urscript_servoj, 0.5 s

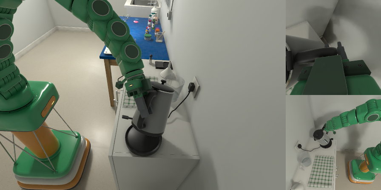R joints 9 9 -10 24 -38 13 50, 735 -195 248, 36 -63 -69, -44 -77 47, 28. Camera 705 -526 641, 3 73 -68, 100 1 5
servoj([0.1639, 0.1619, -0.1738, 0.4144, -0.6719, 0.2293, 0.8740])
rq_move(180)

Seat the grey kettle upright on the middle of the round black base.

servoj([0.3079, 0.1395, -0.1128, 0.4803, -0.7118, 0.0899, 0.9730])
rq_move(255)
